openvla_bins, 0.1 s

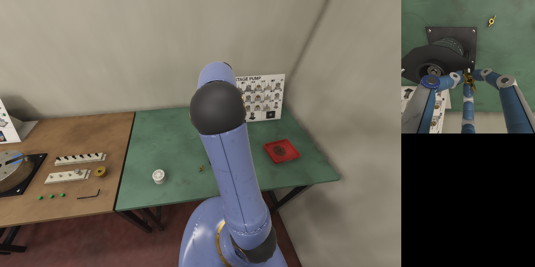R 74 -46 726, 0 66 75, -93 -28 24, 13, tips 0 -13 146, 14 8 146, -12 7 145. Base. Head -9 49. Camera 1617, 0 -66 -75

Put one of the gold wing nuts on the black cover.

128 130 130 128 128 128 0 128 128 128 128 128 128 128 128 128 128 128 128 128 128
